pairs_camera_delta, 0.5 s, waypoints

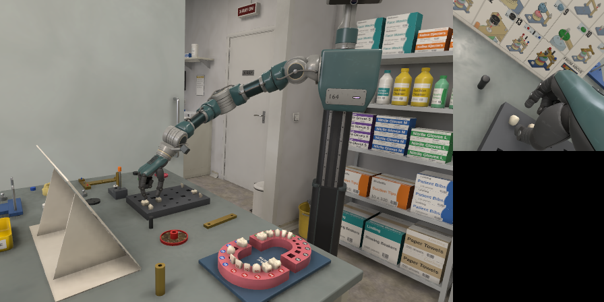R -267 154 1024, -3 98 19, -77 10 -63, 17, tips 15 24 125, 15 69 125, 6 44 74, -10 40 66, -21 40 59. Base. Camera 459, 4 -98 -21

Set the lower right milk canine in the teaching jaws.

position x=-5 y=+41 z=+12 rotation rx=+0.3 ry=+0.0 rz=+1.0 grip=-1 thumb thumb_x=+0 thumb_y=-1 thumb_z=+0 index index_x=+0 index_y=+0 index_z=+0 middle middle_x=+0 middle_y=+0 middle_z=+0 ring ring_x=+0 ring_y=+0 ring_z=+0 little little_x=-1 little_y=+0 little_z=+0 | base forward=+0 left=+0 turn_left=+0.0
